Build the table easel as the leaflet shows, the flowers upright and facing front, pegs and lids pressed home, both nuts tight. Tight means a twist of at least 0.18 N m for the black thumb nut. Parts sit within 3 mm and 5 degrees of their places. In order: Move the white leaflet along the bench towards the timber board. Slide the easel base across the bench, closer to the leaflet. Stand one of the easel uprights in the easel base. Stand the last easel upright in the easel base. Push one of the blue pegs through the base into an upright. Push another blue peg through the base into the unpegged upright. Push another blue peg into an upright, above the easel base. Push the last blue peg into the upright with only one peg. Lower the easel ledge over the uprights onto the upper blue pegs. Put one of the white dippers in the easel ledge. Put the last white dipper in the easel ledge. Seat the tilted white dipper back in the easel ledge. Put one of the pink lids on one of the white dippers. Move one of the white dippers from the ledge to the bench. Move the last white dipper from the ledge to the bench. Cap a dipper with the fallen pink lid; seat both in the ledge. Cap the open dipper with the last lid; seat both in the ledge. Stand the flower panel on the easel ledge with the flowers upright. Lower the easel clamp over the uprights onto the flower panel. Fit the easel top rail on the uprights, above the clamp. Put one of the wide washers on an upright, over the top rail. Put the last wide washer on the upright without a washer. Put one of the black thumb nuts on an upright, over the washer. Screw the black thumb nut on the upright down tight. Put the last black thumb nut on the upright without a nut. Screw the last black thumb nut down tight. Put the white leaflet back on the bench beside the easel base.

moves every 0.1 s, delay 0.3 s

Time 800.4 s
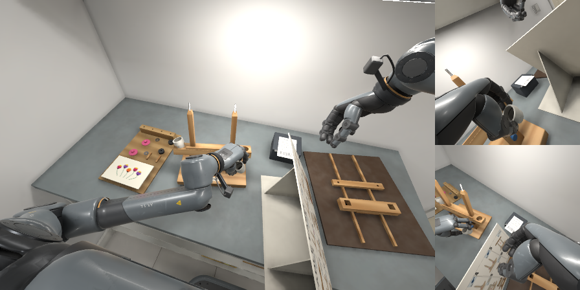C549 R577586326467584457510549587025t517526624i525567625m506567625r487540567e621522241 L522629338529593522440535428032t517479624i526430625m506430625r486458556e409602281 E517549

L517482526487490512500
L509491523489487514500
L503497519491485515500
L497503516493483516500
L493507514495483517500
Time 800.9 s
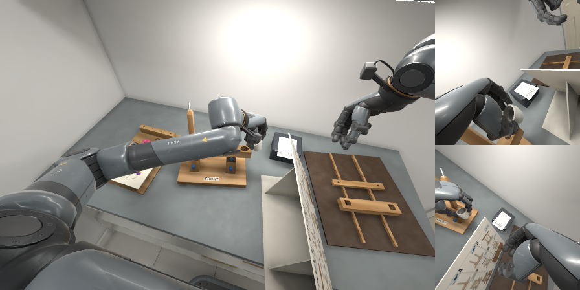C549 R582586325479588459520545587025t517526624i525567625m506567625r487540567e621521239 L535614351517599499439509421032t517479624i526430625m506430625r486458556e427589308 E517549

L491509513496483516500
L491511511497484515500
L491511508497487513500
L492511505498490510500
L495508503499494506500
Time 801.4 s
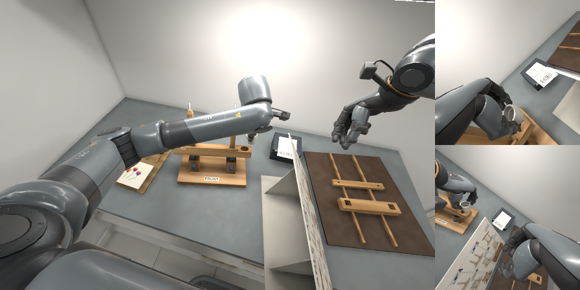C549 R582586325479588459520545587025t517526624i525567625m506567625r487540567e621521240 L533616360489598486468483407032t517479624i526430625m506430625r486458556e445583316 E517549

L498506501500498503500
hold
hold
L500500500500500500500
hold
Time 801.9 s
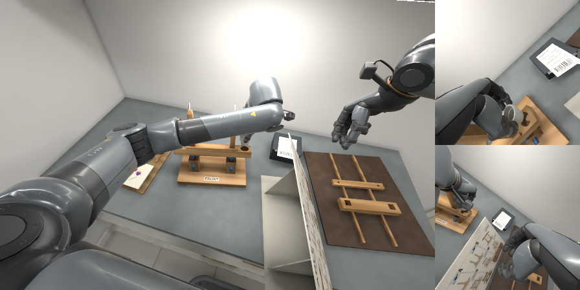C549 R582586325479588459520545587025t517526624i525567625m506567625r487540567e621521240 L529621362476595480486476404032t517479624i526430625m506430625r486458556e452581317 E517549

hold
L500501499
L499502498
L499504496500500499500
L499506496
L500506497
L500505498
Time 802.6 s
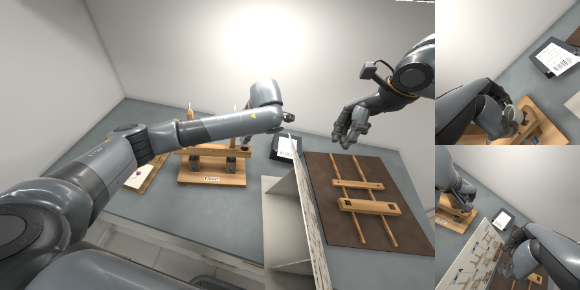C549 R582586325479588459520545587025t517526624i525567625m506567625r487540567e621521240 L529622362476595480486476404032t517479624i526430625m506430625r486458556e452581317 E517549

hold
L500501499
hold
hold
hold
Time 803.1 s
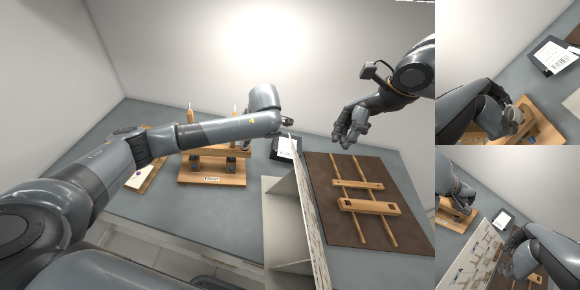C549 R582586325479588459520545587025t517526624i525567625m506567625r487540567e621521240 L529624361476595480486476404032t517479624i526430625m506430625r486458556e451583316 E517549

L500501500
L500502499
L500504498
L500505498
L499507498
L499508498
L500507498499499499500
L500506499
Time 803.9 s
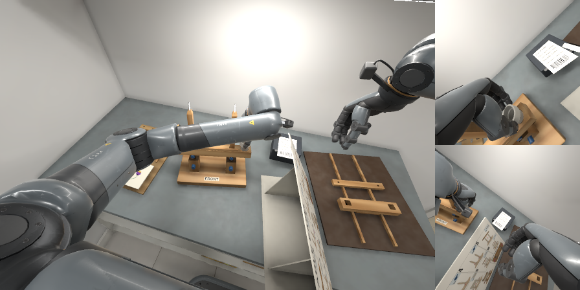C549 R582586325479588459520545587025t517526624i525567625m506567625r487540567e621521240 L529626360476595480486476404032t517479624i526430625m506430624r486458556e451584316 E517549

L500504499500500500500
L500503499e499498501
hold
hold
Lt501490498m500504499r500499500
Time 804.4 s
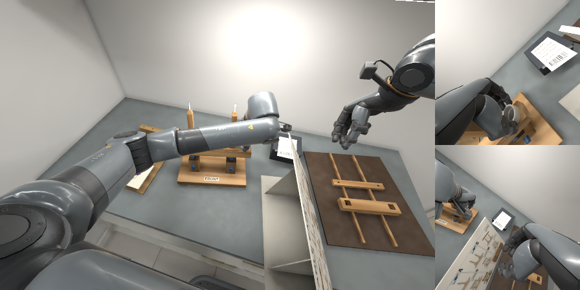C549 R582586325479588459520545587025t517526624i525567625m506567625r487540567e621521240 L529630359477595479487476404032t517479624i526430625m506430624r486458556e451585315 E517549

L500502500499500500500t501491498i500506498m500503499
L499503500t501492499i500505499
L499503500499500500500m500502500
L499503500t501492499i500504499r500501501
L499503500499500500500t500493499
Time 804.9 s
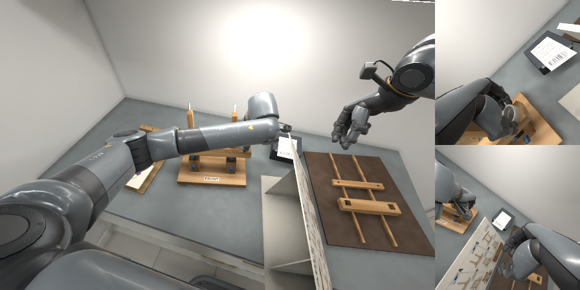C549 R582586325479588459520545587025t517526624i525567625m506567625r487540567e621521240 L529630359477595479487475404033t517480623i526431625m506430624r486457556e450585315 E517549

Lr500501502
hold
hold
Li500503500r500500501
L499504500500500499500
hold
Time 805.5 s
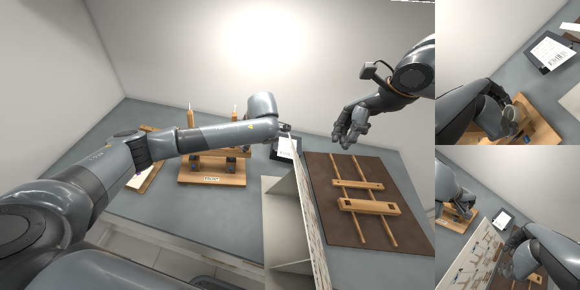C549 R582586326479588459520545587025t517526624i525567625m506567625r487540567e621521240 L529630359477595478487475404033t517480624i526431624m506430625r487458558e450585315 E517549

L499504500499500499500
hold
hold
hold
Lt501494499r500500501
Lt501495500m500501500
